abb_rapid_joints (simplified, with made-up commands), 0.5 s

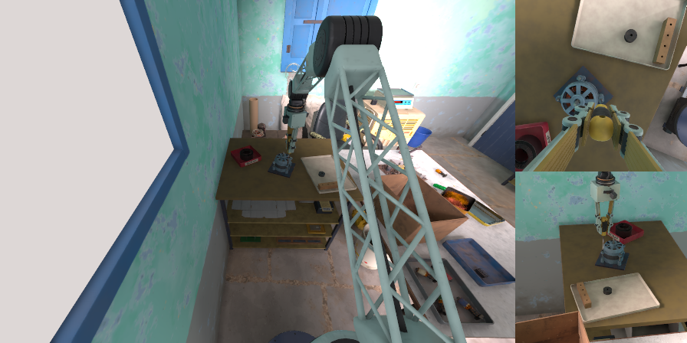R joints -1 54 69 0 57 -103, 999 23 219, 0 0 -100, -97 -26 0, 29. Torso joints 199. Base. Camera 64 211 837, 75 1 -66, 1 -100 0
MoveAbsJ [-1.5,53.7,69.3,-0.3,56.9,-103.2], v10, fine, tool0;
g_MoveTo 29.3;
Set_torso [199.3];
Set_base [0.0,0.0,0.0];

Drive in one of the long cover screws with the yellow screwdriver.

MoveAbsJ [-1.5,53.9,69.3,-0.3,57.0,-64.2], v10, fine, tool0;
g_MoveTo 0.0;
Set_base [0.1,-0.1,0.0];
